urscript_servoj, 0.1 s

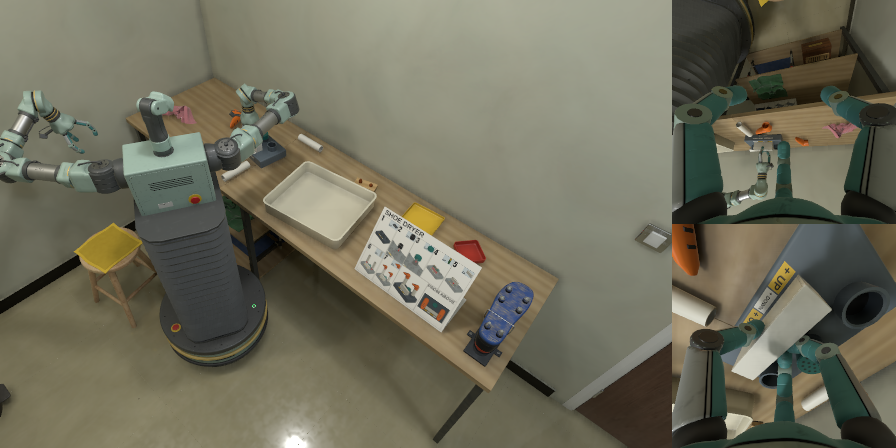R joints 101 58 -114 96 -113 92 -111, 492 -385 98, -2 -3 -100, 50 -87 1, 23, tips 0 -33 146, -2 10 144, -13 9 142. L joints 83 69 -60 105 -111 118 45, 445 338 259, 8 -37 -93, 71 67 -20, 92, tips 0 54 147, 47 -27 147, -47 -27 147. Torso joints 348. Base. Camera -1269 -127 1429, 61 -26 -75, -34 -94 5
servoj([1.7706, 1.0127, -1.9856, 1.6681, -1.9785, 1.6077, -1.9451]) # right
rq_move(214) # right
set_thumb([0.000, -0.033, 0.146]) # right
set_index([-0.002, 0.010, 0.144]) # right
set_middle([-0.013, 0.009, 0.142]) # right
servoj([1.4525, 1.2082, -1.0526, 1.8272, -1.9459, 2.0571, 0.7800]) # left
rq_move(90) # left
set_thumb([0.000, 0.054, 0.147]) # left
set_index([0.047, -0.027, 0.147]) # left
set_middle([-0.047, -0.027, 0.147]) # left
set_torso([0.348])
set_base([0.000, 0.000, 0.0000])

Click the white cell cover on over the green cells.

servoj([1.7769, 1.0138, -1.9880, 1.6708, -1.9862, 1.6139, -1.9407]) # right
set_thumb([0.000, -0.034, 0.146]) # right
set_index([0.000, 0.011, 0.144]) # right
set_middle([-0.014, 0.009, 0.142]) # right
servoj([1.4516, 1.2085, -1.0525, 1.8281, -1.9457, 2.0564, 0.7807]) # left
rq_move(89) # left
set_base([0.000, 0.000, -0.0001])
